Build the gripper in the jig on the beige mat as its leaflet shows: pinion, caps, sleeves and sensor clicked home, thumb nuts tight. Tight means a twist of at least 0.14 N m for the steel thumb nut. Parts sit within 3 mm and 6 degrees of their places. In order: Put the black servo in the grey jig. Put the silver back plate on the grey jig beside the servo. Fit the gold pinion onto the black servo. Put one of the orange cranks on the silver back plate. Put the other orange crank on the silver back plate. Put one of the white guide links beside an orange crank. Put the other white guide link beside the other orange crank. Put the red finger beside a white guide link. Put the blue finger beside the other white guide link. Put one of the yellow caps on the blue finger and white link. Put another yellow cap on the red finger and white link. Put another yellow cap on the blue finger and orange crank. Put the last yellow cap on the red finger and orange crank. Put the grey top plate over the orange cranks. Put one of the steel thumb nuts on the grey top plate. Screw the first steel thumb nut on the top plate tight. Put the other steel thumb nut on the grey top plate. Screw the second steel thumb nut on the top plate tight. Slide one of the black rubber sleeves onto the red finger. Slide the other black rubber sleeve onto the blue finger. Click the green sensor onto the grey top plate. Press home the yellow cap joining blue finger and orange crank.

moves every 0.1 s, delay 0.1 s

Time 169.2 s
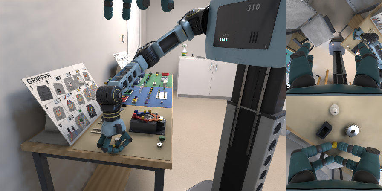C520 R475603378508599489580500559009t519488609i519513609m481507609r481493609e505522447 L495490323500600500450500587111t519566631i519434631m481434631r481566631e568457316

Rt500503499i500496498m500498498r500502498
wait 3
R501499500
R501495500
R502488501
R502477501
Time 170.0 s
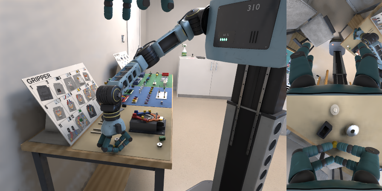C520 R475602378508599489580500559007t519489609i519512609m481507608r481493608e505522448 L495490323500600500450500587111t519566631i519434631m481434631r481566631e568457316

R503466502500499500500
R509456508500496500500
R518453518500493500500
R531465532500488500500
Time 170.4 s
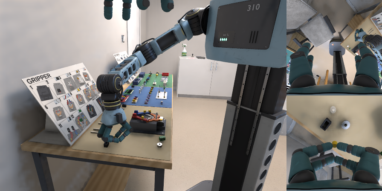C520 R477589380508599489578501562007t519489609i519512609m481507608r481493608e502518455 L495490323500600500450500587111t519566631i519434631m481434631r481566631e568457316

R542481543500482499500
R549494549501475499500
R551498551501470499500
R551500550501470499500
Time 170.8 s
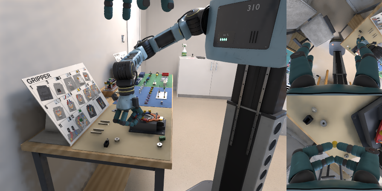C520 R489584393509599490564502577007t519489609i519512609m481507608r481493608e503516469 L495490323500600500450500587111t519566631i519434631m481434631r481566631e568457316

R549500548501474498500
R543502542501480498500
R536503535501485498500
R524506523501491499500
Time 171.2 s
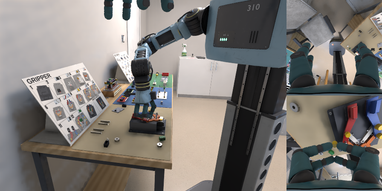C520 R505584408512599494540501592007t519489609i519512609m481507608r481493608e507512485 L495490323500600500450500587111t519566631i519434631m481434631r481566631e568457316

R514509513501495499500
hold
hold
hold
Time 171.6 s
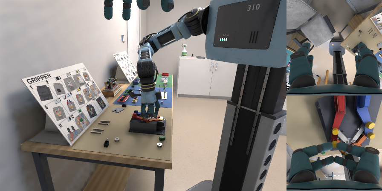C520 R509586413513599495534500594007t519489609i519512609m481507608r481493608e509511489 L495490323500600500450500587111t519566631i519434631m481434631r481566631e568457316

R501500500
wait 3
R501500499498500501500
R501501499496500502500
R501503499
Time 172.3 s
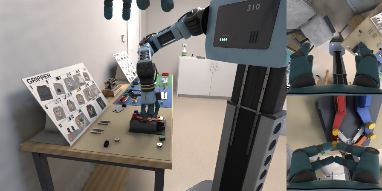C520 R509587413513599494534501594007t519489609i519512609m481507608r481493608e509511490 L495490323500600500450500587111t519566631i519434631m481434631r481566631e568457316

R501503500
R501503500
R501503500
hold
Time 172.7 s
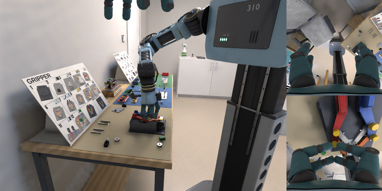C520 R509588413511599492534504594007t519489609i519512609m481507608r481493608e510511490 L495490323500600500450500587111t519566631i519434631m481434631r481566631e568457316

R502501500
hold
hold
hold
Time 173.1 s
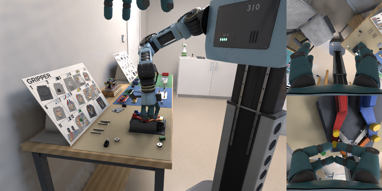C520 R509588413511599492534504594007t519489609i519512609m481507608r481493608e510511490 L495490323500600500450500587111t519566631i519434631m481434631r481566631e568457316

R501501500t500502498i500497499
R501502500
R501503500
R501504500
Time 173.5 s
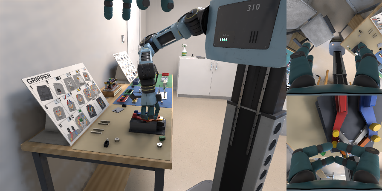C520 R509589413511599492534504594007t519490609i519513609m481507608r481493608e510511490 L495490323500600500450500587111t519566631i519434631m481434631r481566631e568457316

hold
hold
R501498499
R501496499
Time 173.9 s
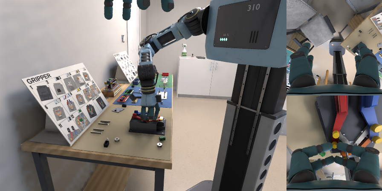C520 R509589413511599492534504594007t519489608i519513609m481507608r481493608e510511490 L495490323500600500450500587111t519566631i519434631m481434631r481566631e568457316

hold
hold
hold
R502499500
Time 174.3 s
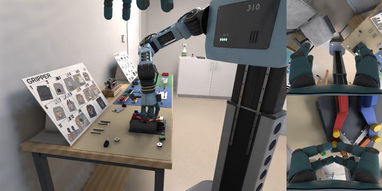C520 R509589413511599492534504594007t519490608i519512609m481507608r481493608e510511490 L495490323500600500450500587111t519566631i519434631m481434631r481566631e568457316

hold
hold
hold
hold
R501500500501500500500m500499499r500501499
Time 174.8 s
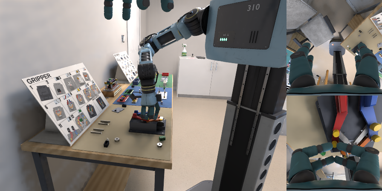C520 R509589413511599492534504594007t519490608i519512609m481507608r481493608e510511490 L495490323500600500450500587111t519566631i519434631m481434631r481566631e568457316

R501499500t500501500i500499500
Rt500499500i500501500m500501500r500499500
Rt500497500i500503500m500503500r500497500
Rt500495500i500505500m500506500r500494500
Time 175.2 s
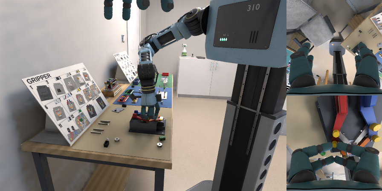C520 R509589413512599493534503594008t519489609i519513610m481507608r481493608e510511490 L495490323500600500450500587111t519566631i519434631m481434631r481566631e568457316

Rt500494500i500505499m500508500r500492500
Rt500497501i500501500m500507501r500493501
R501499500
R501498500i500499500
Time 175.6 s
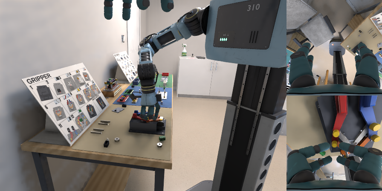C520 R509588413512599493534503594018t519483609i519518609m481514608r481486608e510511490 L495490323500600500450500587111t519566631i519434631m481434631r481566631e568457316

R501494500
R501489501501499500500t500494500i500505500m500506500r500494500
R497481506501497500500t500488504i500512504m500513504r500487504
R490477513501493501500
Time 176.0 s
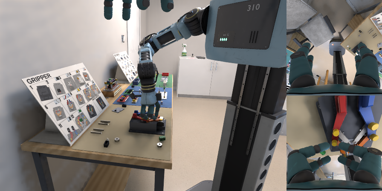C520 R509586413512599493533503594022t519481610i519519609m481518609r481482609e510510490 L495490323500600500450500587111t519566631i519434631m481434631r481566631e568457316

R478480527501486502500t500493502
R467488540501479502500i500504501
R460495549501470503500t500499500
R457498552501463503500
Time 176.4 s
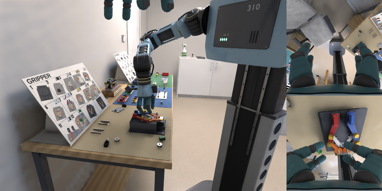C520 R503581420511599495520502598040t519472613i519528613m481528613r481472613e511505495 L495490323500600500450500587111t519566631i519434631m481434631r481566631e568457316

R457499553501457504500
R457499553501454505500
R457499553500452505500
R458499554499452505500
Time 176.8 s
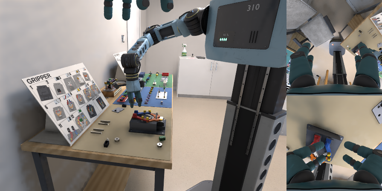C520 R488580438508600500474502597041t519471613i519529613m481529613r481471613e515497503 L495490323500600500450500587111t519566631i519434631m481434631r481566631e568457316

R457499554499456505500
R457501554499461504500
R460511550499469504500
R465523543499476503500
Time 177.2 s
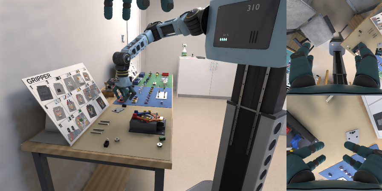C520 R473581457502600501429501570041t519471613i519529613m481529613r481471613e519492507 L495490323500600500450500587111t519566631i519434631m481434631r481566631e568457316

R477534528499485502500
R489539515500492501500
R498534504
R501524500
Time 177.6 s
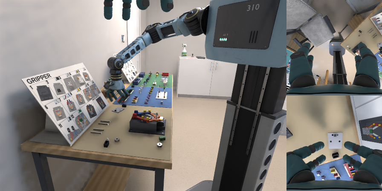C520 R463590469501600500415501553041t519471613i519529613m481529613r481471613e517495506 L495490323500600500450500587111t519566631i519434631m481434631r481566631e568457316

R502512499
R502505499
hold
hold
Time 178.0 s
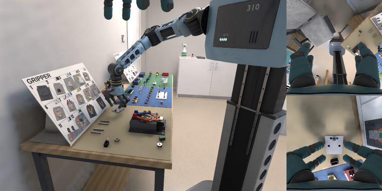C520 R463597469500600500415500553041t519471613i519529613m481529613r481471613e516499504 L495490323500600500450500587111t519566631i519434631m481434631r481566631e568457316

hold
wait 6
R502501499
R502505499
R502510500
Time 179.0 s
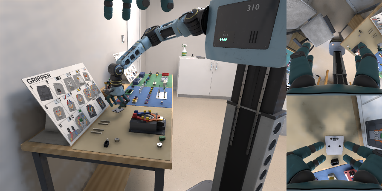C520 R463597469500600500415500553041t519471613i519529613m481529613r481471613e516499504 L495490323500600500450500587111t519566631i519434631m481434631r481566631e568457316

R501512500
R501512500
R501509500t500503497i500497497m500497497r500503497
R501506500
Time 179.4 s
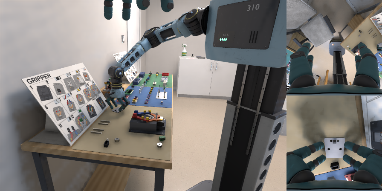C520 R463601469500600500415500553041t519471613i519529613m481529613r481471613e516501502 L495490323500600500450500587111t519566631i519434631m481434631r481566631e568457316

R501503500e496500496
Rt500503498i500497498m500497498r500503498
R502501500t500502499i500497499m500497499r500503499
Rt500505498i500493497m500493497r500507497
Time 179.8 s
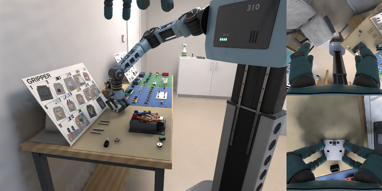C520 R463603469500600500415500553035t519475610i519526610m481526610r481475610e515501501 L495490323500600500450500587111t519566631i519434631m481434631r481566631e568457316

Rt500507497i500489495m500489495r500510495
Rt500507496r500511494
Rr500511495
hold
Ri500488494
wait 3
R502500500
R502496500
R502489500
R501477499
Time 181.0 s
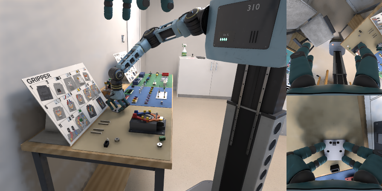C520 R463602469500600500415500553034t519475609i519526610m481525610r481475610e515500502 L495490323500600500450500587111t519566631i519434631m481434631r481566631e568457316

R502465498
R507453494500503500500
R515448488500506500500
R529458476500513500500
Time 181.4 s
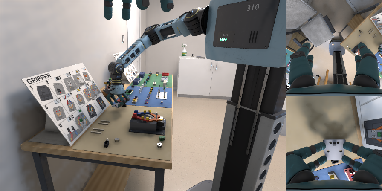C520 R464591468500600500416500554034t519475609i519526610m481525610r481475610e518493507 L495490323500600500450500587111t519566631i519434631m481434631r481566631e568457316

R542474465500520500500
R551489457500529499500
R553496454499535499500
R554499453499540499500
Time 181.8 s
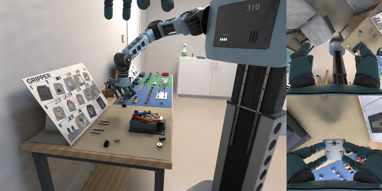C520 R477582456499600500432499573034t519475609i519526610m481526610r481475610e520490509 L495490323500600500450500587111t519566631i519434631m481434631r481566631e568457316

R554500453499543499500
R554500453499544499500
R554500454499543499500
R553500455500537500500
